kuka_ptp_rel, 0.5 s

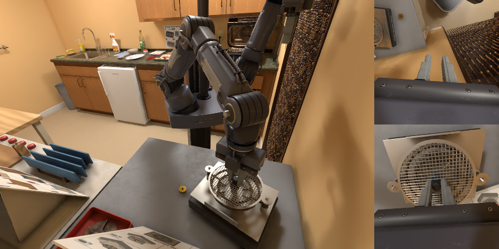R joints -29 59 -35 62 10 68 57, 604 -106 134, 0 0 -100, 80 61 0, 16. L joints -26 6 6 78 -19 105 66, 362 160 442, 0 0 -100, -61 79 0, 20. Torso joints 570. Base. Camera 884 -286 539, -82 15 -56, 23 97 -6

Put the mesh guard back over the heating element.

R: PTP_REL {A1 0.37, A2 0.56, A3 0.13, A4 -1.13, A5 0.06, A6 0.50, A7 0.07}
R: GRIP(0.3)
L: PTP_REL {A1 0.03, A2 0.08, A3 -0.02, A4 -0.07, A5 0.00, A6 -0.01, A7 -0.04}
